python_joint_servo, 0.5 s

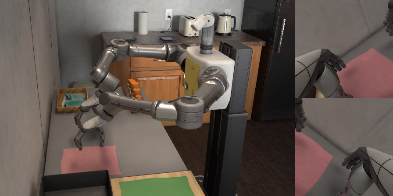R joints 95 24 -84 77 -119 72 -100, 674 95 102, 1 0 -100, 100 0 1, 74, tips 11 6 134, 25 96 136, 6 96 135, -11 96 131. L joints 66 71 -62 97 -117 60 -133, 678 296 102, 2 -1 -100, -100 0 -2, 74, tips 11 -6 134, 25 -96 136, 6 -96 135, -11 -97 131. Torso joints 641. Base. Camera 739 1605 853, -21 -90 -38, -98 22 3
right.servo_j([1.657, 0.416, -1.460, 1.345, -2.069, 1.251, -1.750])
right.gripper.move(0.074)
right.move_thumb(0.011, 0.006, 0.134)
right.move_index(0.025, 0.096, 0.136)
right.move_middle(0.006, 0.096, 0.135)
right.move_ring(-0.011, 0.096, 0.131)
left.servo_j([1.156, 1.238, -1.088, 1.691, -2.038, 1.046, -2.315])
left.gripper.move(0.074)
left.move_thumb(0.011, -0.006, 0.134)
left.move_index(0.025, -0.096, 0.136)
left.move_middle(0.006, -0.096, 0.135)
left.move_ring(-0.011, -0.097, 0.131)
torso.move(0.641)
base.move(0.000, 0.000, 0.000)

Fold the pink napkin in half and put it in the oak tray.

right.servo_j([1.655, 0.423, -1.459, 1.352, -2.069, 1.249, -1.749])
right.gripper.move(0.073)
right.move_thumb(0.011, 0.007, 0.134)
right.move_middle(0.006, 0.095, 0.135)
left.servo_j([1.160, 1.234, -1.089, 1.693, -2.042, 1.053, -2.311])
left.move_ring(-0.011, -0.096, 0.131)
base.move(0.000, 0.075, 0.001)
